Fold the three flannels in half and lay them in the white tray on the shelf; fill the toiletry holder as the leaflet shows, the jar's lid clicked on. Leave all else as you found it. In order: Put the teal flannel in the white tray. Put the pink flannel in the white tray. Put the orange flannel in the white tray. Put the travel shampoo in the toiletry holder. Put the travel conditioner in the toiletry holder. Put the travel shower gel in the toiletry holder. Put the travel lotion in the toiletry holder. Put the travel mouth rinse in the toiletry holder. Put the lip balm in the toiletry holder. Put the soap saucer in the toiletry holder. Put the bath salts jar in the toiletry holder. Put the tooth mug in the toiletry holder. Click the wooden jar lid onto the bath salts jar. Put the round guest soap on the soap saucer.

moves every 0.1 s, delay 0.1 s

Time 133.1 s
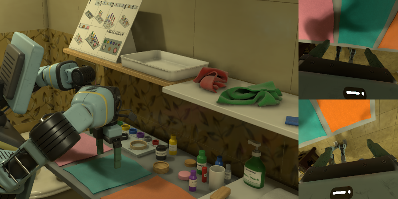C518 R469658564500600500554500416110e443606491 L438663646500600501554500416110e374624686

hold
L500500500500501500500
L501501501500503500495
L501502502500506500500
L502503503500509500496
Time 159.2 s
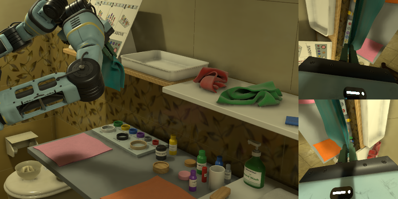C518 R470585622547580537563440549007e457582537 L443585657547580537437560451005e366578681

R508462511506504490500 L512462515507504491500e488476498
R509458512507505490500 L514458517507504489500e492484498
R509461511507504491500 L514461516507504490500e494489498
R508468509506504491500 L512467514507504491500e497492498
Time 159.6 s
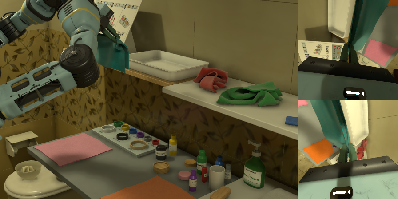C518 R474568627560569540557428540007e453573540 L449568663560569540443572460005e362568680

R506475506505503493500 L509474509505502493500e496492498
R503485504503502496500 L505484506503501496500
R502492501 L503492503502501498500
R501497500
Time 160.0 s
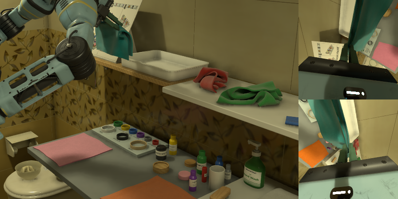C518 R476559629566562542552421533007e450568543 L452559666566562542448578466005e361565679

hold
hold
hold
B501500500
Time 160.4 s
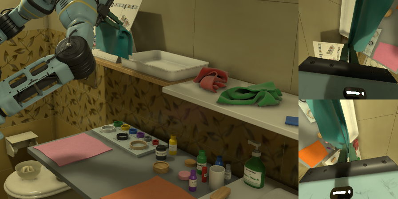C518 R476559629567562542552421533007e449568543 L453559666566562542448579467005e361565679

B507497502
B518491505
B530486509
B540481512
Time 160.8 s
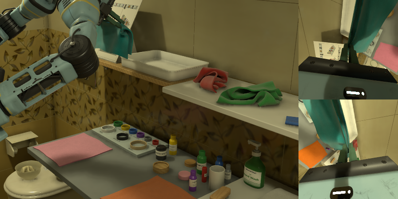C518 R479558631566561543551421534007e453568544 L455558668566561543449579466005e363565679

R506503501500500500500 B548478514
B553476516
B555475516
B555475516
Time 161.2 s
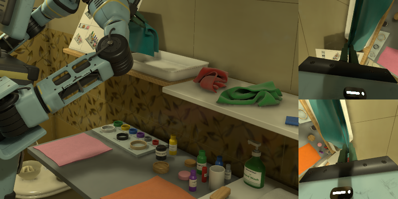C518 R502559641564561546550421536007e476568552 L476559677564562546450579464005e381565684

B552476515
B546479514
B538483511
B528487508
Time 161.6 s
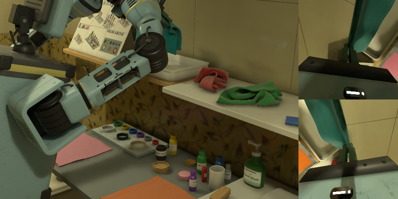C518 R523559652562562549548421538007e502568563 L496559687562562549451579462005e400565689

R496498499 B516492505
hold
hold
hold
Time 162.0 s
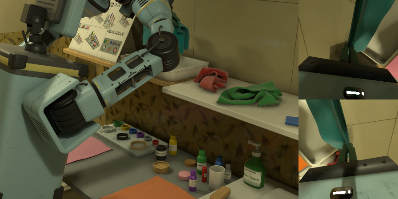C518 R529559656561562549548421539007e511568567 L501559690561562549452579461005e408565691

hold
hold
hold
hold
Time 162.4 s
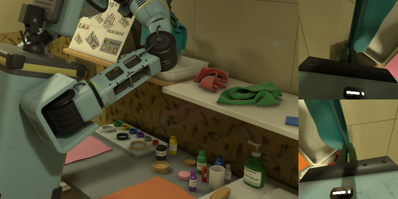C518 R528559655561562549548421539007e511568566 L500559690561562549452579461005e407565691

hold
R499500500 L499500500500500500500
hold
hold
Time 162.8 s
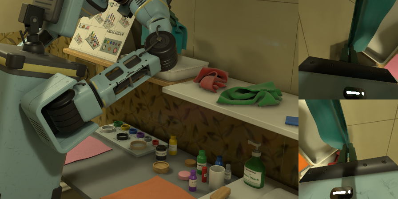C518 R527559655562561549548421539007e511568566 L500559690561562549452579461005e407565691

hold
hold
hold
hold
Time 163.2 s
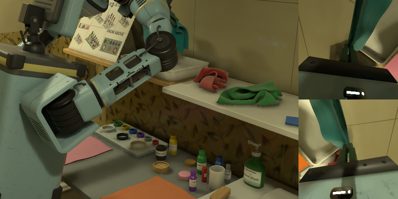C518 R528559655562561549548421539007e511568566 L500559690561562549452579461005e407565691

hold
hold
hold
hold
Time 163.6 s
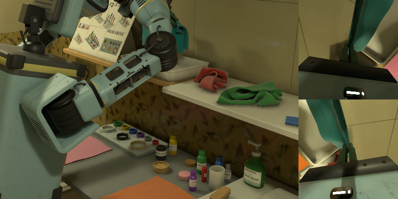C518 R528559655562561549548421539007e511568566 L500559690561562549452579461005e407565691

hold
hold
hold
hold
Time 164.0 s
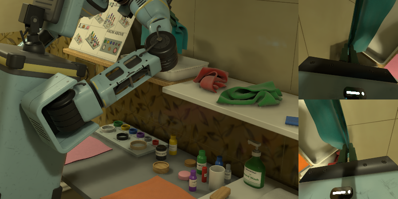C518 R528559655562561549548421539007e511568567 L500559690561562549452579461005e407565691

hold
hold
hold
hold
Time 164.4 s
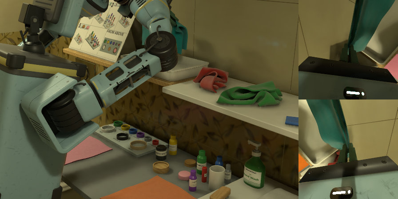C518 R528559655562561549548421539007e511568567 L500559690561562549452579461005e407565691

hold
hold
hold
hold
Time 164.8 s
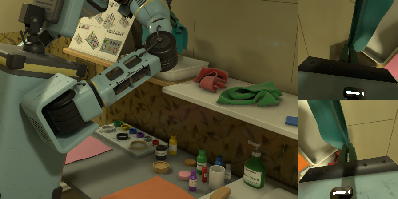C518 R528559655562561549548421539007e511568567 L500559690561562549452579461005e407565691

hold
hold
hold
hold
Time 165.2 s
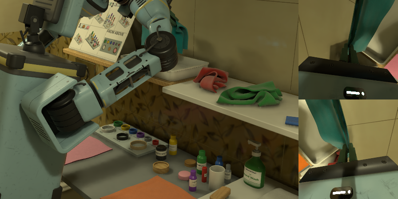C518 R528559655562561549548421539007e511568567 L500559690561562549452579461005e407565691

hold
hold
hold
hold
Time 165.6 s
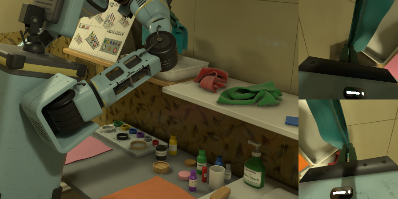C518 R528559655562561549548421539007e511568566 L500559690561562549452579461005e407565691

hold
hold
hold
hold
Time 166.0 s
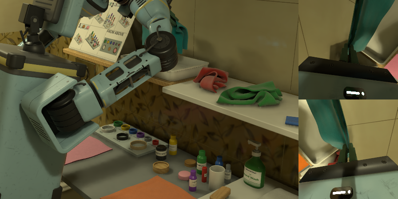C518 R528559655562561549548421539007e511568566 L500559690561562549452579461005e407565691

hold
hold
hold
R505501503500500501500 L504501503500500500500
R510503507499500501500 L510503507499500501500
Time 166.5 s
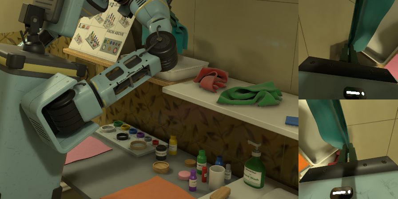C518 R528559656561561549548421539007e511568566 L500559690561562549452579461005e407565691

R517506513498500501500 L517506513499500502500
R523508517498500502500 L523508518498500502500
R524510518498500503500 L524511519498500502500
R522512516498500503500 L522513517498500502500
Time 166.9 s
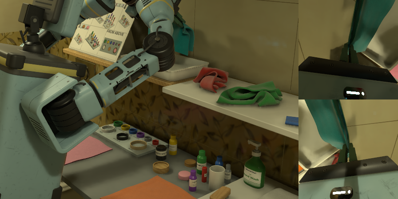C518 R536562662559565548551424541007e509569571 L508562696559566547449576459005e412566688

R516516512498500502500 L516517512498500502500
R510521508498500502500 L510521508499500502500
R506524505 L505524505499500502500
R503524502498500502500 L502524502498499502500
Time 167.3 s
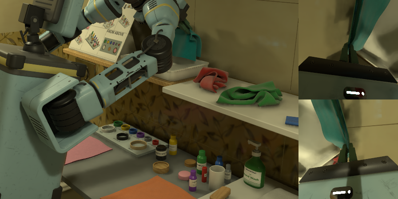C518 R542570666556569546554428543007e508572576 L515570701557569545446573458005e417570686

R499522499498500503500 L499522499498499503500
R496519496498500503500 L496519497497500503500
R493515493497500503500 L492515494497500503500e496502506
R490513492497500503500 L490512493497500504500
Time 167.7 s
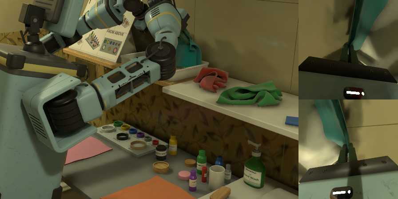C518 R542579666554572544556431545007e511577575 L514579700554572543444569455005e417575689

R489512491497500504500 L489511492497500504500
R490512491496500504500e503501495 L489512491497500504500
R490511491496500504500 L489512491496500504500
R490511491497500504500 L489512492496500504500
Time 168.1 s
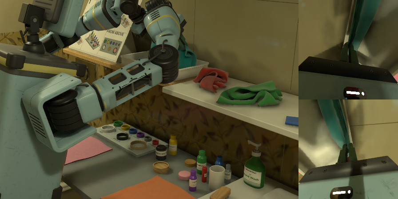C518 R537584662550577540560436548007e513579573 L509584696550577540440564452005e415576691

R490513492497500504500 L489512492497500504500
R491511492497500503500 L490510492497500504500
R493507494497500503500 L493508495
R495505496 L496506497499500502500
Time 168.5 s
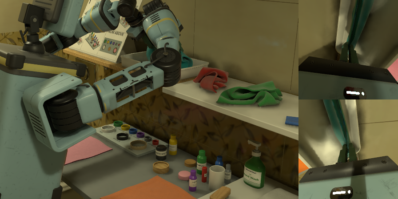C518 R533589658546581537563441551007e514581571 L505589693546581536437559449005e413578693

hold
L499501500
hold
hold
R498501498499500501500 L498501498499499502500
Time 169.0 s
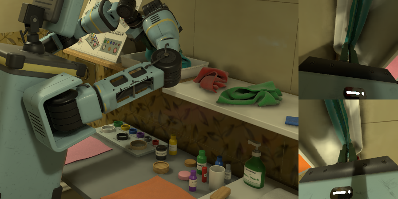C518 R532590658545582537563442551007e515582570 L504590692545581536436558449005e413578694

R496502496498500502500 L495502496498499503500
R493504493497501504500 L492503494497500503500
R490505492496501505500 L489504492496500504500
R488505491495500505500 L488505491496500506500
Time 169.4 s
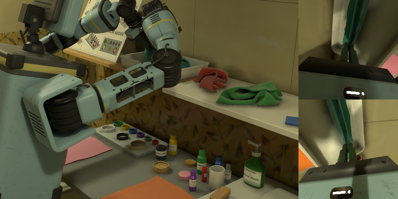C518 R530591656542584534565445552007e515582570 L502591690543584534435555447005e413578694

R488506490495500505500e501496495 L488506491496500506500
R489508490495500506500e501493494 L489508490495500506500
R490508491495500506500e501497495 L489509491495500506500
R491509492495500506500e500498497 L490509493495500506500e498498501
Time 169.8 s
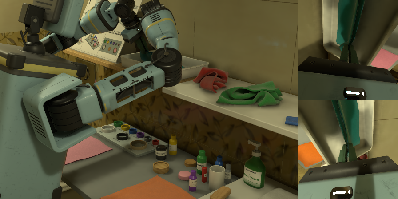C518 R525594652536589528569454556007e515581569 L497594686536589528431546444005e413580695

R492512493495500506500e500499498 L492511494495500506500e498498501
R494512495495500506500e500499498 L494511495496500506500e499498500
R496512496496500505500e500498500 L495513496496500506500
R497511497497500504500e501500497 L496511497497500504500
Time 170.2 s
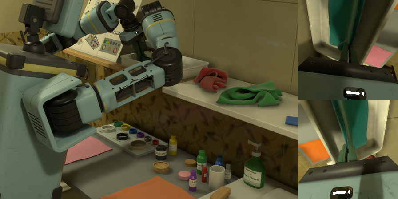C518 R521599649528593522573465559007e515580568 L493599683528593522427536442005e412579695

R497510498498500503500e501500497 L498510498498500503500
R499509498498500502500e500498499 L498509499498500502500
R500505499e500497498 L499505500
Re500498499 L499502500499500501500
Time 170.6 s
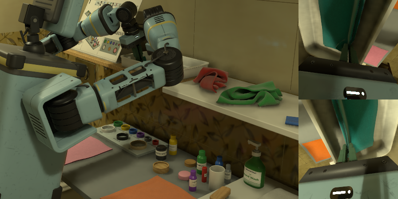C518 R520603648523595519574470560007e516580567 L492603683524595519426530440005e412581696

hold
L500499500
hold
R500500499
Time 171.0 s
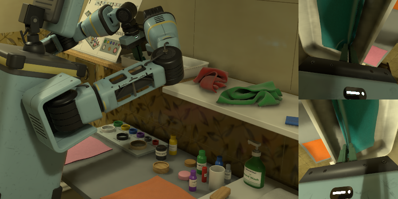C518 R520604648523595519574470560007e516579567 L492604682523596518426530440005e412581696

R498500498 L498500498
R496499496 L496499497
L496499498
R499500499
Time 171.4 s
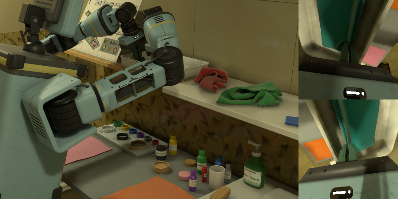C518 R519603647523595519574470560007e516579566 L491603682523596518426530440005e412581696

hold
hold
R500500500499500500512 L500501500500500501513
hold
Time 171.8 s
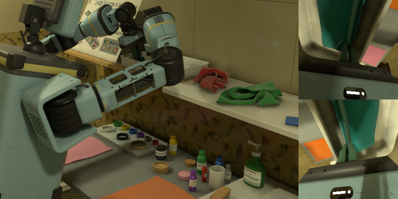C518 R519604647523595519574470560007e516579566 L491603682523596518426529440005e412581696

L500500500500500500500
hold
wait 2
R499497499 L499497499
R498495498 L498495498
